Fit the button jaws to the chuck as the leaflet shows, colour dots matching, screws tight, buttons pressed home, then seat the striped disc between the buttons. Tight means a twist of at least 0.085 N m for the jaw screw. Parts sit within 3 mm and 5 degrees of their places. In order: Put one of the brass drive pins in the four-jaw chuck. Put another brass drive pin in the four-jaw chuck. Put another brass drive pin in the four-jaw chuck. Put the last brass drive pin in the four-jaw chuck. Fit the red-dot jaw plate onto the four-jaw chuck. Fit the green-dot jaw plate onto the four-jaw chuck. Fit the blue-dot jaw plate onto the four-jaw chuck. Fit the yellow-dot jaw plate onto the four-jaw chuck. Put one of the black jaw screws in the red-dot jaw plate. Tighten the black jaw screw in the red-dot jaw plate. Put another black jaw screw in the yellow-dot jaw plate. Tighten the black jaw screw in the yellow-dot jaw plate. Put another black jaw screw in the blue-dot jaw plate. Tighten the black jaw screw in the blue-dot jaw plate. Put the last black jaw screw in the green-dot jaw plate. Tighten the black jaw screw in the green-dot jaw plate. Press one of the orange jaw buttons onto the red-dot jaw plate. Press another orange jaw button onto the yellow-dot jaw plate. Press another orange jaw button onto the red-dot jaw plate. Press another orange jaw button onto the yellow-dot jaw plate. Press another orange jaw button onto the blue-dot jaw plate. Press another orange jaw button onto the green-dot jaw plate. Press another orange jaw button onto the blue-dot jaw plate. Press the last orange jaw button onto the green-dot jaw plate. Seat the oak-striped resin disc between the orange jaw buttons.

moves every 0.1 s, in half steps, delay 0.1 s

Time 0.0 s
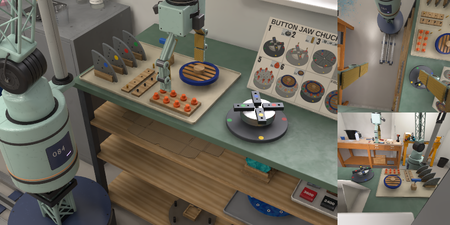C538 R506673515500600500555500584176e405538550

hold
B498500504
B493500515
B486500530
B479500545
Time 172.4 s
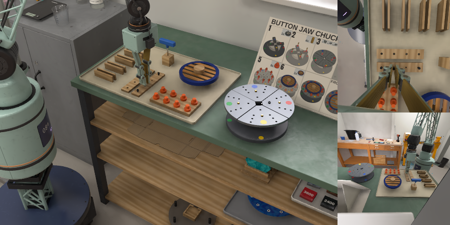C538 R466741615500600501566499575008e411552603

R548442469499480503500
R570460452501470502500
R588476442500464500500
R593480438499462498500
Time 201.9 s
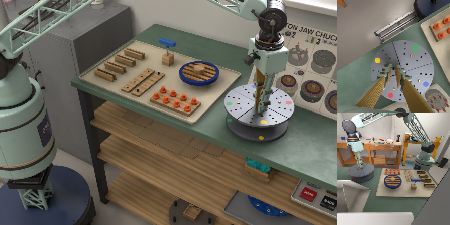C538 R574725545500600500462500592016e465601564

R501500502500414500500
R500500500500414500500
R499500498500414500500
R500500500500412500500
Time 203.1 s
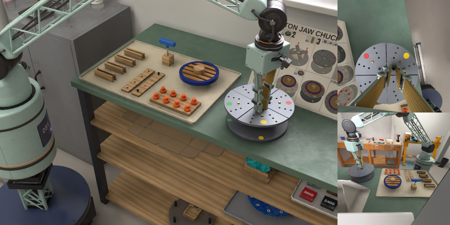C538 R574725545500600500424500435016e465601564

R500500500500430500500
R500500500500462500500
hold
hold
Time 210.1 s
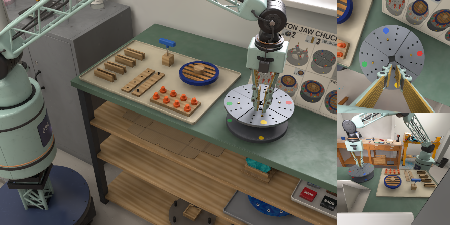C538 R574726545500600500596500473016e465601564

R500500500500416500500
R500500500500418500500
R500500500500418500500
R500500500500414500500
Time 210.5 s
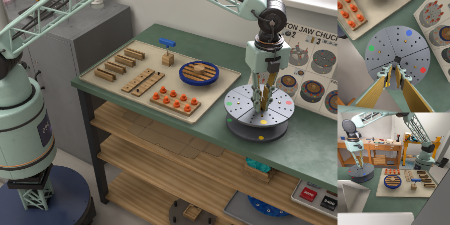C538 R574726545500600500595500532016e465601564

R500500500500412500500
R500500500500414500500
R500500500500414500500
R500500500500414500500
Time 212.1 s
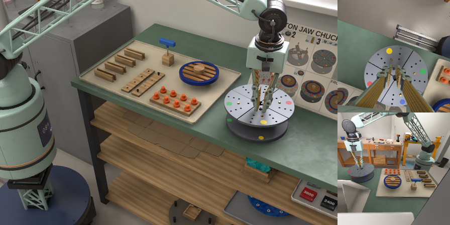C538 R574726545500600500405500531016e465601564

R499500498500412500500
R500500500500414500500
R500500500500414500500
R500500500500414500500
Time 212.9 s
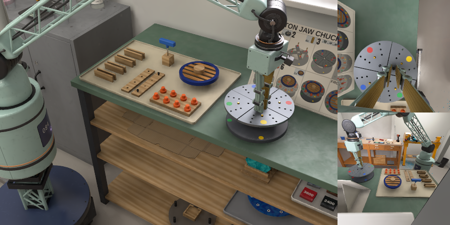C538 R574726545500600500441500419016e465601564

R500500500500462500500
hold
hold
hold
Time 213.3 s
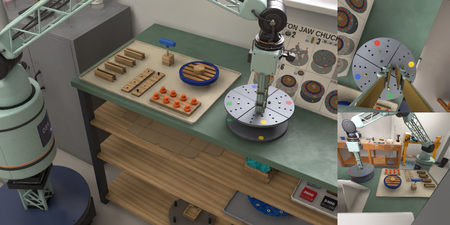C538 R574726545500600500463500407016e465601564

R500500500500500500484
hold
hold
hold
hold
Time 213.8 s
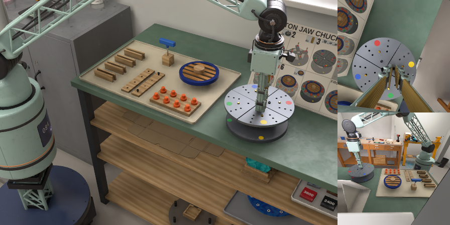C538 R574726545500600500463500407009e465601564

hold
R500500500500516500500
R500500500500548500500
R500500500500574500500
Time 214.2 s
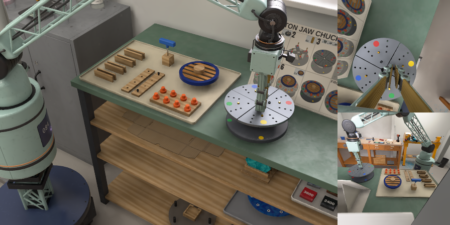C538 R574726545500600500456500410008e465601564

R500500500500582500500
R500500500500584500500
R500500500500584500500
R500500500500584500500
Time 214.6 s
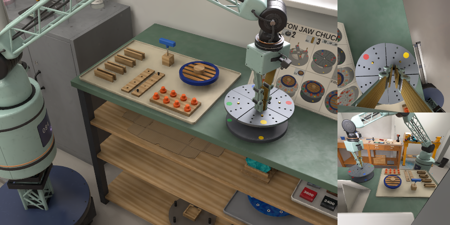C538 R574726545500600500413500451008e465601564

R500500500500584500500
R500500500500584500500
R500500500500584500500
R500500500500584500500
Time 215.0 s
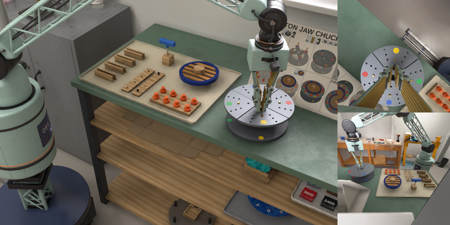C538 R574726545500600500400500509007e465601564

R500500500500584500500
R500500500500584500500
R500500500500584500500
R500500500500584500500
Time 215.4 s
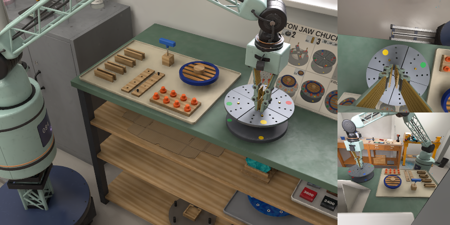C538 R574726545500600500423500564007e465601564

R500500500500584500500
R500500500500584500500
R500500500500584500500
R500500500500584500500
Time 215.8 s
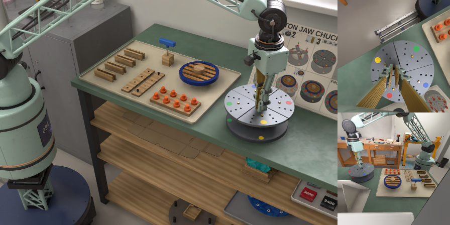C538 R574726545500600500473500596007e465601564

R500500500502584499500
R500500500502584499500
R500500500500584500500
R500500500500584500500
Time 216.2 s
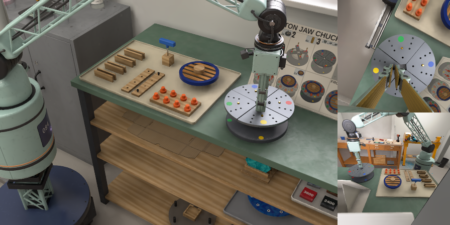C538 R574726545500600501533499594007e465601564

R500500500500584500500
R500500500502584499500
R500500500500584500500
R500500500500584500500
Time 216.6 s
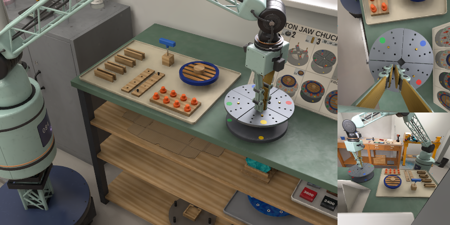C538 R574726545500600500581499559007e465600564

R500500500500584500500
R500500500502584499500
R500500500502584499500
R500500500500586500500
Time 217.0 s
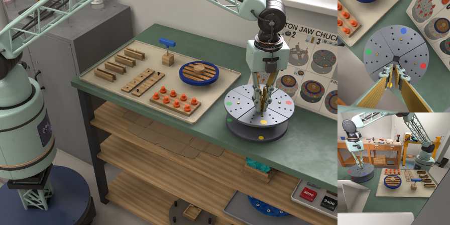C538 R574726545501600500600499502008e465600564

R500500500500584500500
R500500500500580500500
R500502500500552500500
hold
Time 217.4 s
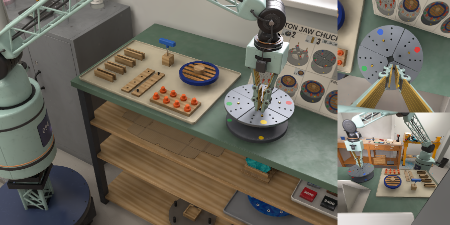C538 R574726545501600500585499448009e465600564

hold
hold
R500502500500530500500
R500502500500558500500
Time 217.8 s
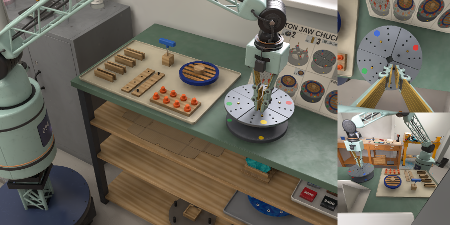C538 R574726545500600500583500444008e465600564

R500502500500572500500
R500500500500566500500
R500500500500544500500
hold
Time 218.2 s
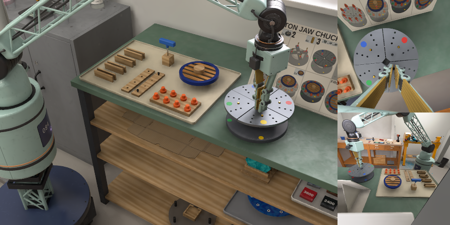C538 R574726545500600500548500412008e465601564

hold
hold
R500502500500500500512
hold
hold
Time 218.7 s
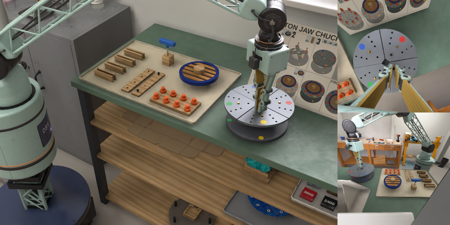C538 R574726545500600500545500411008e465601564

hold
R500500500
hold
R500490500
R500470500
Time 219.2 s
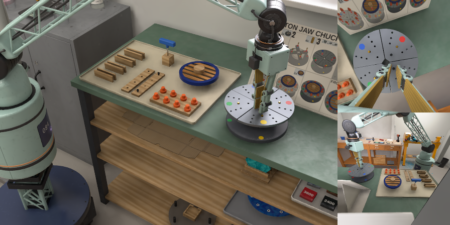C538 R574726545500600500545500411020e465601564

R497452503500496500500
R493446509500490500500
R486462515500482500500
R476484523501474502500
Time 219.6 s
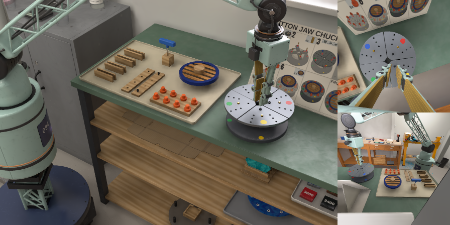C538 R573717546501600500549499413020e462597565

R470500529501468504500
R467504533501462504500
R466506535501460504500
R466506535501460504500
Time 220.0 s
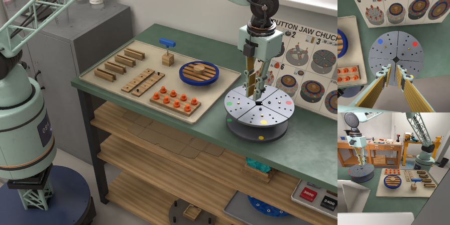C538 R567716552499600500569500427020e458591568

R466506535501460502500
R466506535501460502500
R464506536503460503500
R466504535503460503500
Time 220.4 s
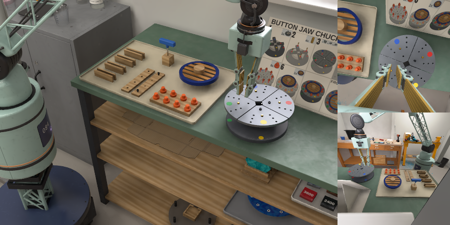C538 R560718559499600500586501450020e454586572

R464506536501460504500
R464504536501460504500
R466506535503460503500
R465508533503460503500
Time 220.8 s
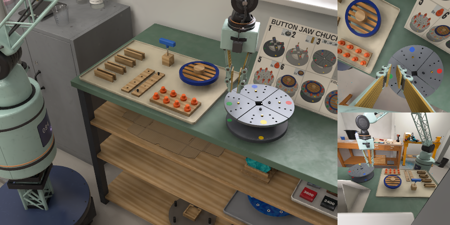C538 R552719566497600500597503477020e450581576

R466506535503460501500
R466504535503460501500
R465506533501460502500
R467506533501460504500
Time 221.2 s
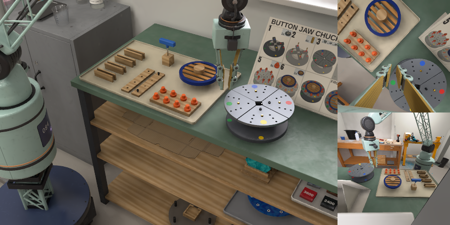C538 R545720573497600500600503506020e446577579

R466504535503460503500
R467506534503460501500
R466508535503460501500
R466504535503460501500
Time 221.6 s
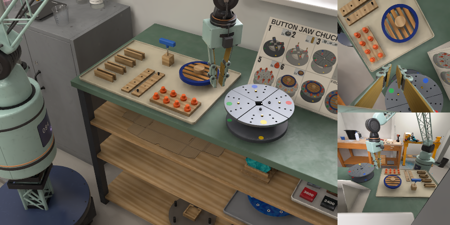C538 R538722580497600500594503534020e443573583

R465504533503460501500
R465506533503460501500
R465508533503460503500
R467504534503460501500
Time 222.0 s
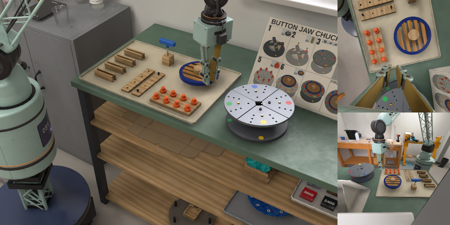C538 R531723587497600500580503560020e438570587

R466504535503460501500
R466504535503460501500
R469508532503460501500
R467506533503460501500
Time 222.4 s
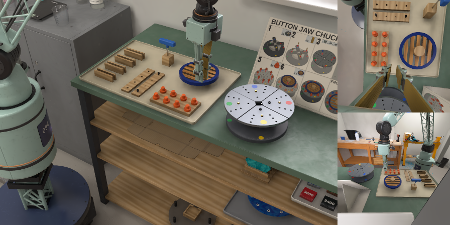C538 R524724594496600500559502580020e435566590

R467504534503460501500
R465504533501460502500
R467506533501460502500
R467508533503460501500
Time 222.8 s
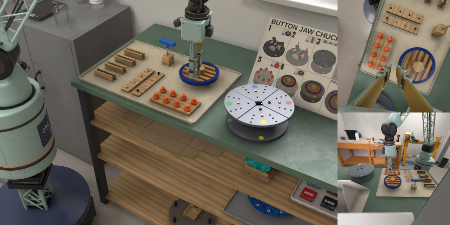C538 R517725600496600499534502594020e431564594

R469506532503460501500
R467506533503460501500
R467504534503460501500
R467506533503462501500
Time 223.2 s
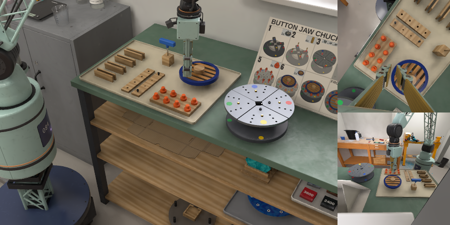C538 R510727607497600499505501600020e428562598

R467506533502462499500
R467506533502460499500
R467504534503460501500
R467506533503460501500
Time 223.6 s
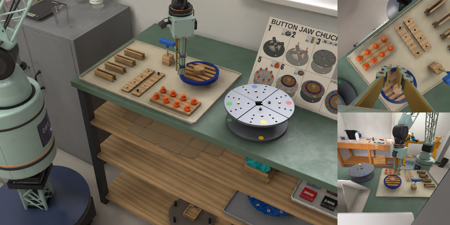C538 R503728614498600499477500597020e424559601

R467506533503460501500
R467506533502460499500
R469506532502460499500
R467506533503460501500
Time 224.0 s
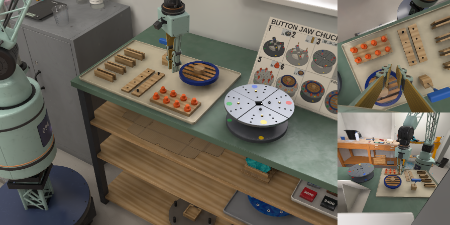C538 R496729620498600499450500586020e420557605

R469504532503460501500
R469504532503460501500
R469506532502460499500
R468506530502460499500
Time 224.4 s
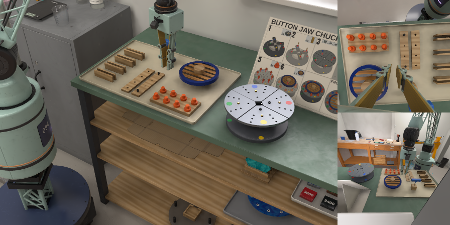C538 R490730627499600499427499568020e417556608

R467506533502460499500
R469504532502462499500
R471508527500466500500
R478512522501470502500
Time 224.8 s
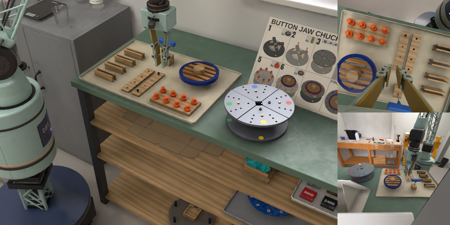C538 R483732633500600499411500545020e414554612

R484514516503480501500
R494510506503490501500
hold
hold
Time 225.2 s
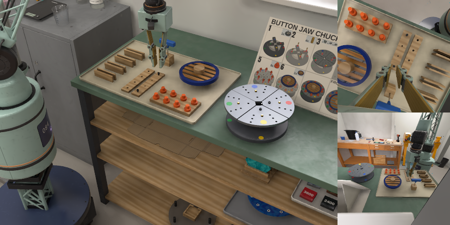C538 R480734636500600500406500534020e413555614

hold
R497526503500498500500
R496552506500496500500
R498558505500496500500
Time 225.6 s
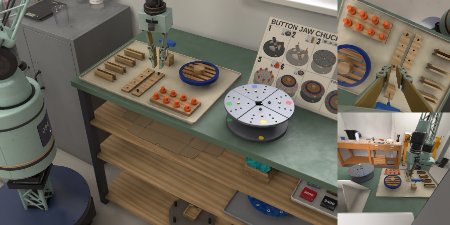C538 R480737636500600500406500533020e414555614

R498540501
R497518499
R500508500
hold
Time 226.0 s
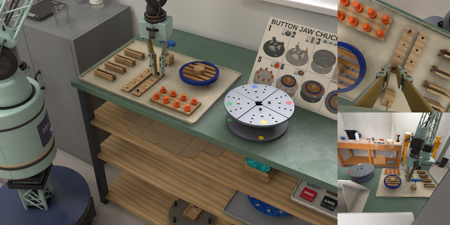C538 R480744636499600500405499532020e421560617

hold
R500500500500500500480
hold
hold
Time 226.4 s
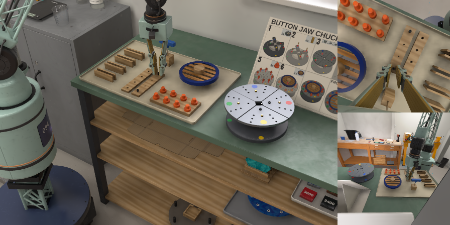C538 R480744636500600500405500532012e421560617

hold
R500498500
R500480500
R501460497
